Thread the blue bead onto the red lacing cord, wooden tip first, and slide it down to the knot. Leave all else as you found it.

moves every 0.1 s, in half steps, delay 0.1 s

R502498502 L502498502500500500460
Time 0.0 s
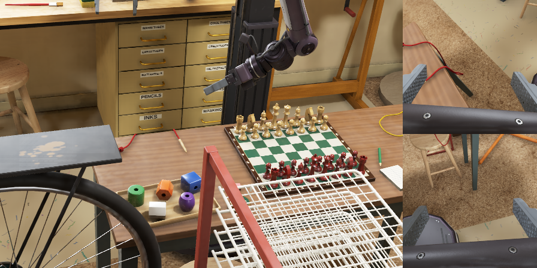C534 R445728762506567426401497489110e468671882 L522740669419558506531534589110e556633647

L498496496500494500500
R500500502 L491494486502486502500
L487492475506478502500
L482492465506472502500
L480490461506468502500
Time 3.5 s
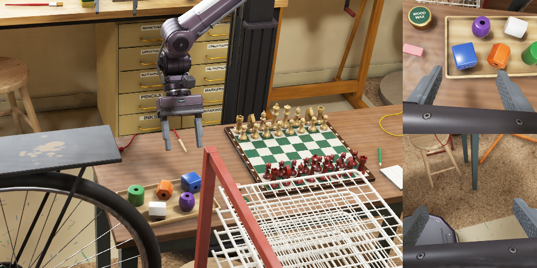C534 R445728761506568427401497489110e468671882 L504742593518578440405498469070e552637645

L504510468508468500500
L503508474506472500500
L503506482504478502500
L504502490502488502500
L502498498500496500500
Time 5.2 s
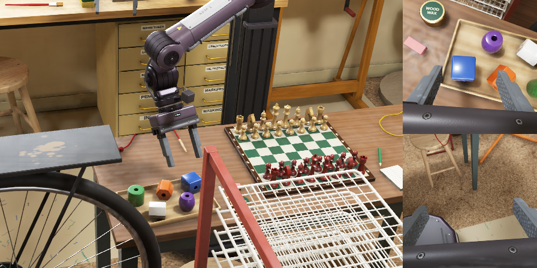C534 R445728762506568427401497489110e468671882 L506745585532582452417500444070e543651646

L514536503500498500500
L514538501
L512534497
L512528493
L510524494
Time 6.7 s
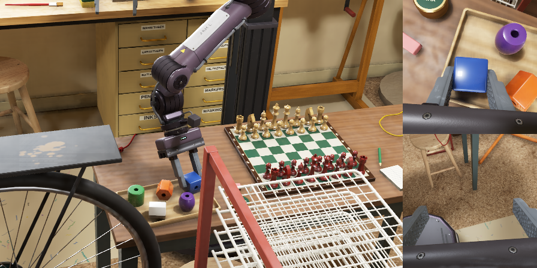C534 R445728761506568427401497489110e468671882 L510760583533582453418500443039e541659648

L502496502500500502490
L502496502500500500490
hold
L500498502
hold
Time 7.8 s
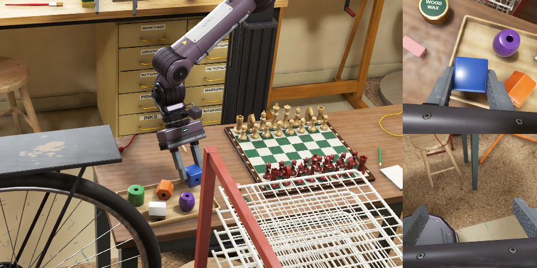C534 R445728761506568427401497489110e468671882 L511753585531582452416499445039e544654647

L526484585500534498500
L526496589500536500500
L526502587500534500500
L524506579502532500500
L519508561502526500500
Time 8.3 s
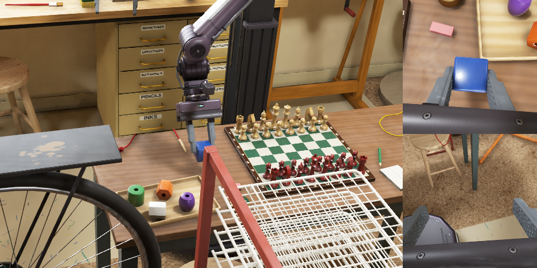C534 R445728762506567426401497489110e468671882 L517751607515582444403500475039e553633646

L514508545500518500500
L512512535500514500500
L507514526500510500500
L507520516500506500500
L502526510
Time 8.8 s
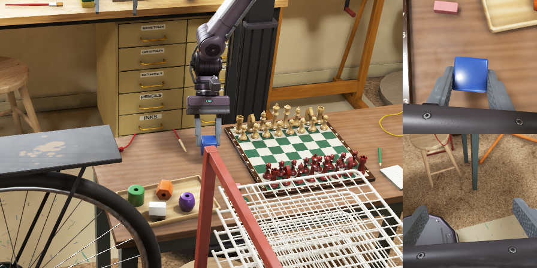C534 R445728761506568427401497489110e468671882 L520754618506582443401500490039e554628646

L500528504
L502526502500500500517
L502516502
hold
hold
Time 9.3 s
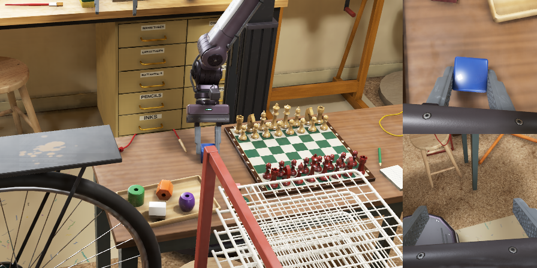C534 R445728761506568427401497489110e468671882 L521761618506582443400500490039e554634646

hold
hold
hold
hold
L499486518
L496474534
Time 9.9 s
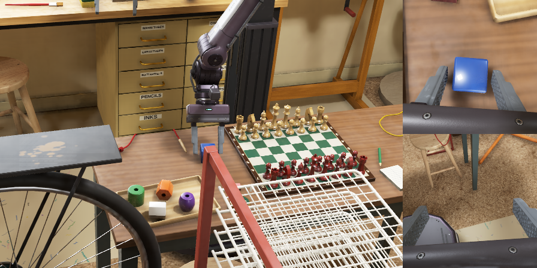C534 R445728761506568427401497489110e468671882 L521761618506582443400500490056e554634646

L486468547502496502500
L476466553508492502500
L462476546514486503500
L451490532518480505500
L451496524520478503500
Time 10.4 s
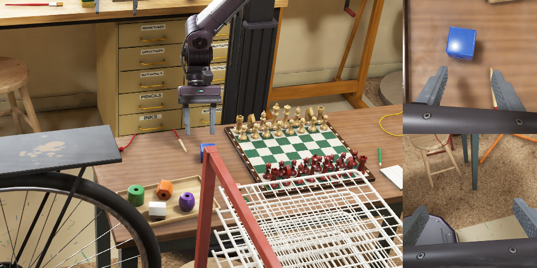C534 R445728762506567426401497489110e468671882 L513753631508586450402499482056e554632646

L457496520518480503500
L465496518514484503500
L475496515510490502500
L488496509504494502500
L498498504
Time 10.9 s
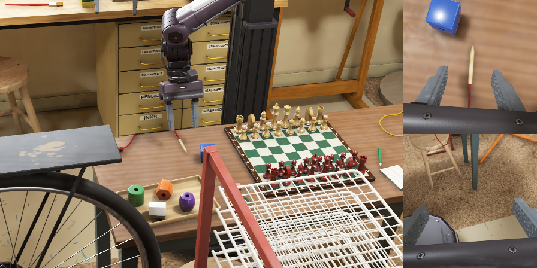C534 R445728761506568427401497489110e468671882 L503753635512593464405500468056e552640646

L500500502500500500500
hold
L502500502502500500464
L500504504508500502500
L498512508514500505500
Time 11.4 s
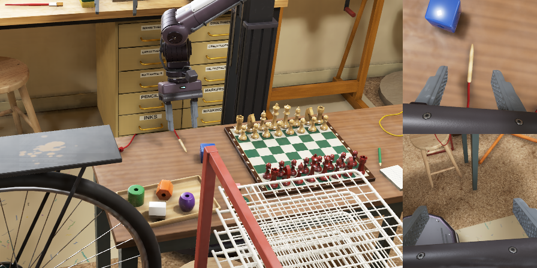C534 R445728762506568427401497489110e468671882 L503753635512593466406500467056e551640646

L499522512522500509500
L497528516529502511500
L497526516531502511500
L497524514529500511500
L497522512522500509500
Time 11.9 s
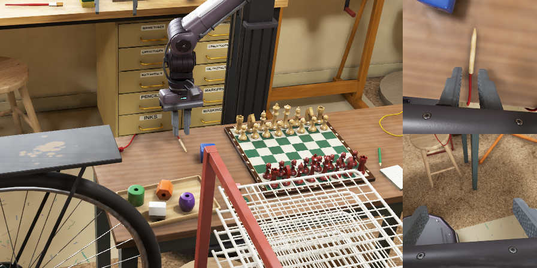C534 R445728762506568427401497489110e468671882 L502760638504599489405501468020e552638646

L496518510516500507500
L498518506508500504500
L502516504
L502510504
hold
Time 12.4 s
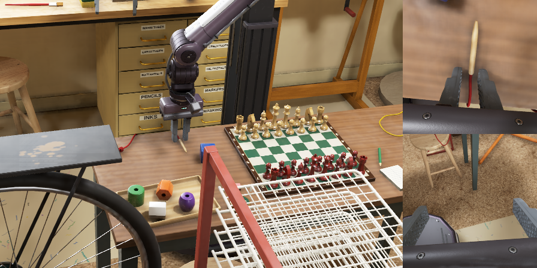C534 R445728761506568427401497489110e468671882 L501766640500600500405500468020e552641646

L502500502500500500500
L502500502500500500480
hold
hold
L502500502500500500500
L502500502
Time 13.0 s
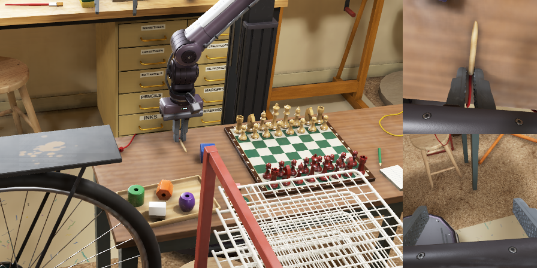C534 R445728762506568426401497489110e468671882 L501766640500600500405500468006e552641646

hold
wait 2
L512486503500504500500
L526472507500510500500
L541476512500516500500
L549486518500518500500
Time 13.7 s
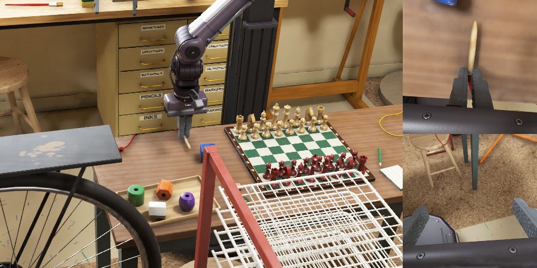C534 R445728761506568427401497489110e468671882 L505762641500600500404500473005e553636646

L551494520500518500500
L549496518500518502500
L539498512500514502500
L526498505500510500500
L514498495
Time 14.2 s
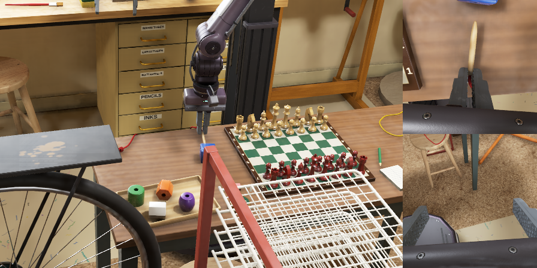C534 R445728762506568426401497489110e468671882 L517761644500600500401500489005e554626646

L507498488
L504500492
L502498498
hold
hold
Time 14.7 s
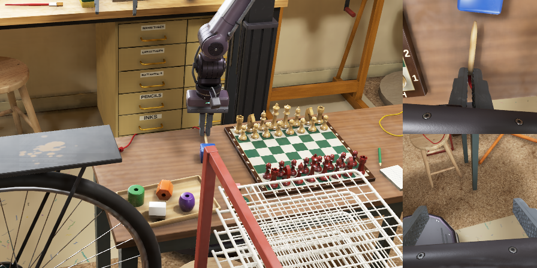C534 R445728761506568427401497489110e468671882 L519761642500600500401500490005e553625646

hold
hold
hold
hold
hold
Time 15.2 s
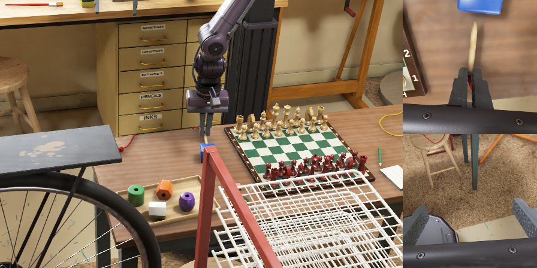C534 R445728761506568427401497489110e468671882 L519761642500600500401500490005e553625646

hold
hold
hold
hold
hold
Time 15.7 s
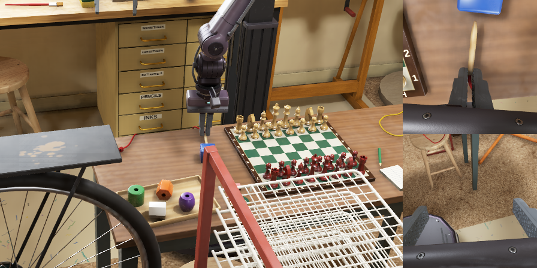C534 R445728761506568427401497489110e468671882 L519761642500600500401500490005e553625646

hold
hold
hold
hold
hold
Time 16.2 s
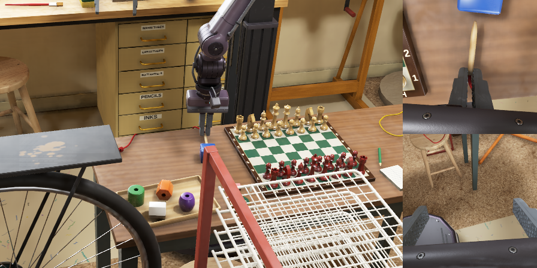C534 R445728761506568427401497489110e468671882 L519761642500600500401500490005e553625646

L500500498
L500502494500502500500
L502500490
L503498486
L503498482
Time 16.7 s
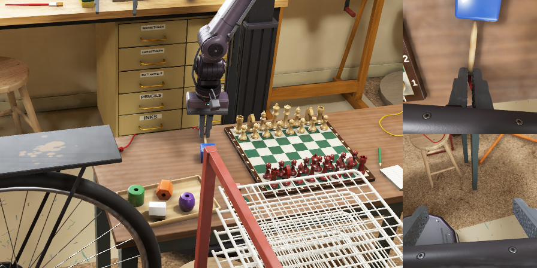C534 R445728761506568427401497489110e468671882 L518762640500600500400500491005e554625646

L503498480
L503498476
L505498472
L505498472
L503498470
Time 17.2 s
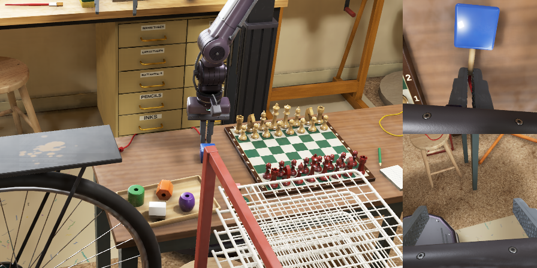C534 R445728761506568427401497489110e468671882 L519762633500600500400500491005e554626646

L503498470
L503498474
L503498486
hold
hold
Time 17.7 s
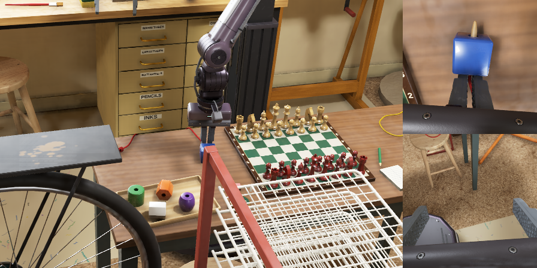C534 R445728761506568427401497489110e468671882 L520762626500600500400500491005e554627646

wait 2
L502498502500500500540
L502498502500500500540
L502498502500500500540
L500498502500500500540
L500498502500500500540
L500498502500500500533
hold
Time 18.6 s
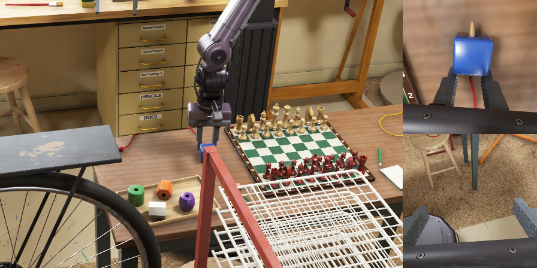C534 R445728761506568427401497489110e468671882 L520762626500600501400500491037e553627646

hold
hold
L504498490
L505498470
L506500456
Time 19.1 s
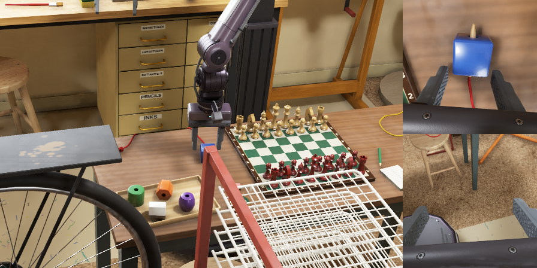C534 R445728762506568426401497489110e468671882 L520762625500600501400500491055e553628646

L508500452
L508500452498498500500
L506498456
L505498474
L504498490
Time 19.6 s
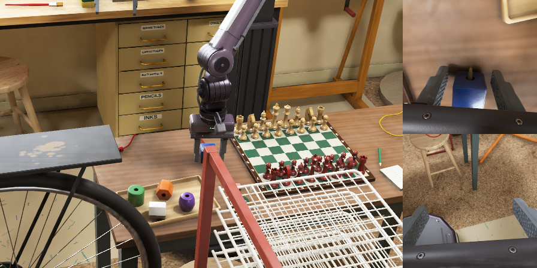C534 R445728761506568427401497489110e468671882 L521762612500600500401500490055e553633646

L502498500
hold
L502498502500500500460
L502498502500500500460
L500498502500500500460
hold
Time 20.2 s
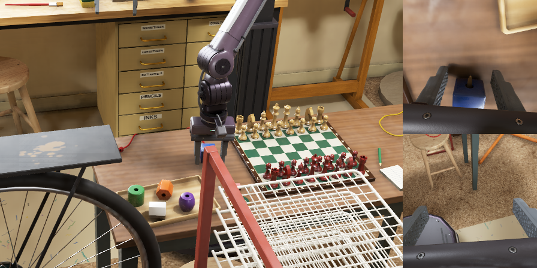C534 R445728762506568427401497489110e468671882 L522762610500600500401500490051e553633646

L502498504500500500460
L502498504498500500470
hold
hold
hold
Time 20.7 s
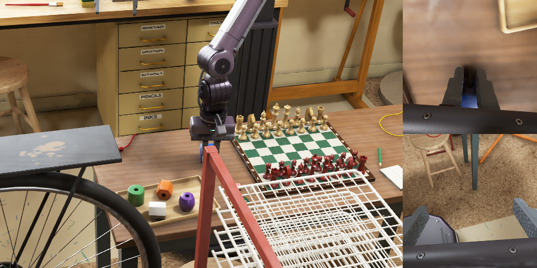C534 R445728761506568426401497489110e468671882 L522762611500600500401500490013e553633646

hold
hold
hold
L503496486
L504496468
L504496462
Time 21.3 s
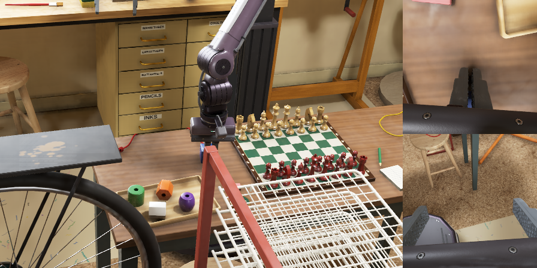C534 R445728762506567426401497489110e468671882 L522762608500600500401500490004e553634646

L504496462
L504496464
L504496464
L502490464498502500500
L502486464494502500500
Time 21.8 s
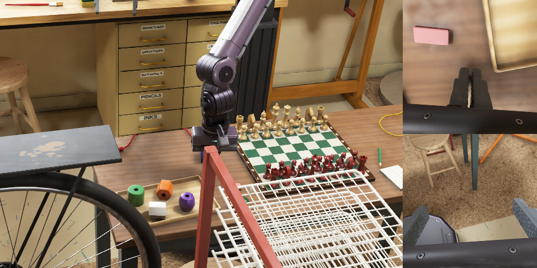C534 R445728761506568427401497489110e468671882 L523762597500600500400500490004e552641646

L500478458486504501500
L494468450480508499500
L491460446476510499500
L491458442472510501500
L491456440472508499500
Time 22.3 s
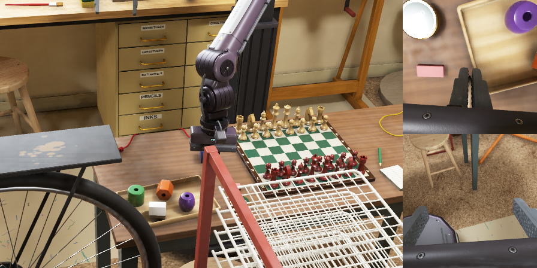C534 R445728761506568427401497489110e468671882 L521754583500599483400499497004e552640646

L489454442472508499500
L489454440472510501500
L491456444474510501500
L492462452476508499500
L494470464480506499500
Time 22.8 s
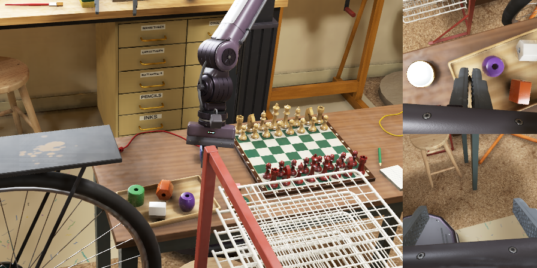C534 R445728761506568427401497489110e468671882 L518742566497591459400500506004e553634646

L497482482490504500500
hold
hold
hold
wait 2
L498494500
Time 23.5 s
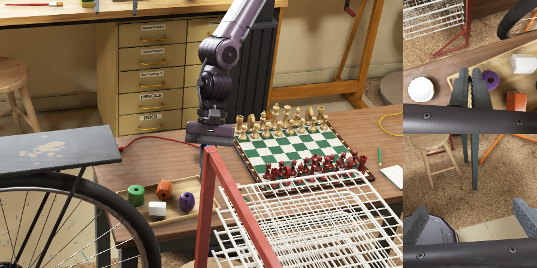C534 R445728761506568427401497489110e468671882 L517740562496588453400500508004e553632646

L488478493498506500500
L473462483494512502500
L459444476492516502500
L451432470492518502500
L446426466490520502500
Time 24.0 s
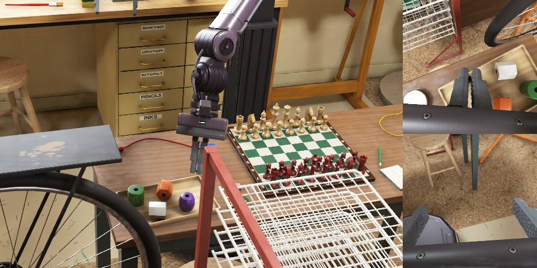C534 R445728761506568427401497489110e468671882 L510730557491586450402500518004e553631646

L443428471490522502500
L439426473490522502500
L437428477492522502500
L435430481492522504500
L431432487492522504500
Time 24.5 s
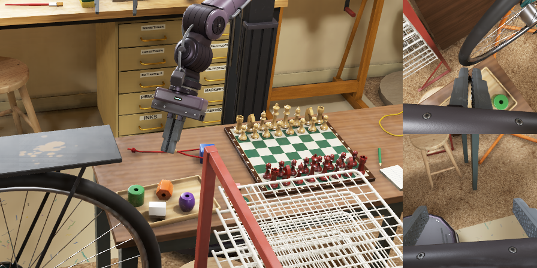C534 R445728761506568427401497489110e468671882 L492711549478581447408500538004e551634645

L430434491492522502500
L428434495494520502500
L426436500494520504500
L426436501494520504500
L432442503494518502500
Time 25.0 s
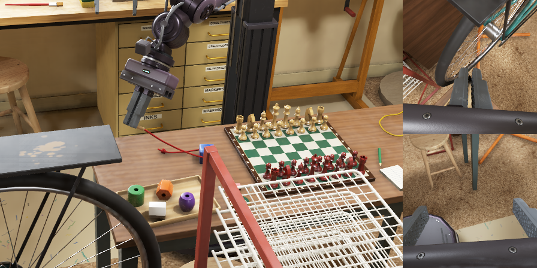C534 R445728761506568427401497489110e468670882 L472693546464577448417499556004e542642644

L442450503496516502500
L456460500496512502500
L464466498498510502500
L468472498498506500500
L472476497498504500500
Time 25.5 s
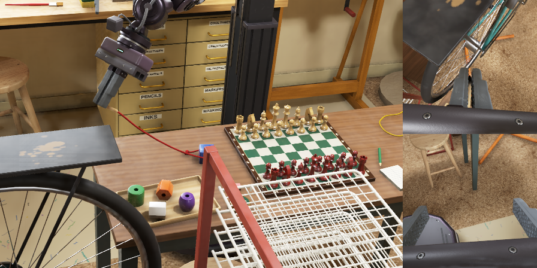C534 R445728761506568427401497489110e468670882 L457681545456575451425500566004e527640644

L484484501500502500500
hold
hold
hold
hold
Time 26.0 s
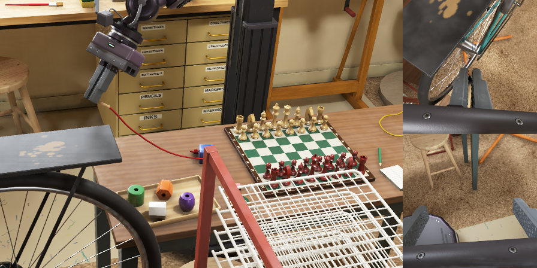C534 R445728761506568427401497489110e468670882 L454679545456576451426500567004e520637644

hold
hold
L502496508
hold
hold
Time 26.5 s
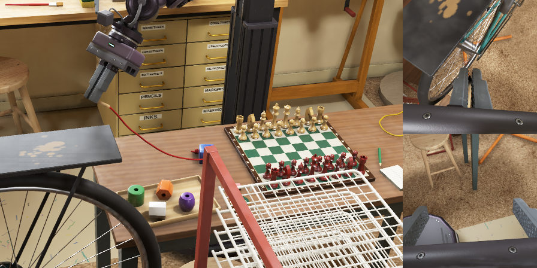C534 R445728762506568427401497489110e468670882 L454679545456575451426500567004e521637644

hold
hold
hold
hold
hold
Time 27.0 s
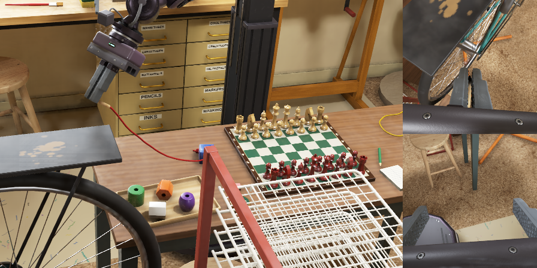C534 R445728761506568427401497489110e468670882 L454679545456575451426500567004e521637644

hold
hold
hold
hold
hold
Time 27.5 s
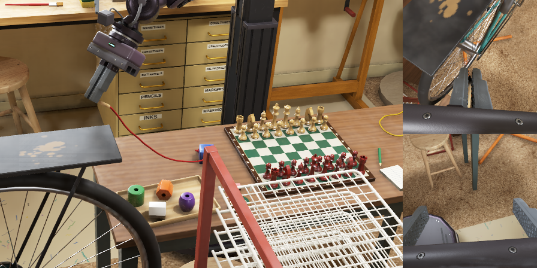C534 R445728761506568427401497489110e468670882 L454679545456575451426500567004e521637644

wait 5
L494490504498502502500
L488482503494502504500
L486478501494500504500
L486478501494500506500
L484480501494500506500
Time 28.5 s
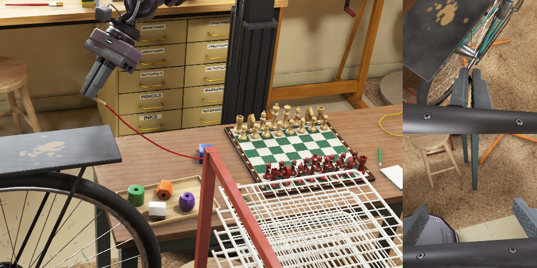C534 R445728761506568427401497489110e468670882 L452676545454573450427500568004e521637644

L486480501494500504500
L492486502
L500494504498500502500
hold
hold
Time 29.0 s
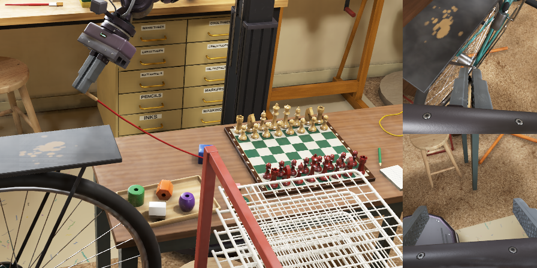C534 R445728762506568427401497489110e468670882 L448673544451569447427500568004e521638644

hold
hold
hold
L502498508
L505502528500500498500
